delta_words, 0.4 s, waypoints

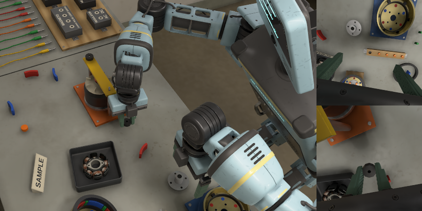R -16 956 729, -1 100 0, 93 1 37, 25. L 147 811 467, -1 100 0, 41 1 -91, 110. Base. Camera 1029, 7 76 64, 100 -9 0

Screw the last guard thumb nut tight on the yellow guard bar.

R left 16 up 68 away 18 ccw 48 close 15 L right 0
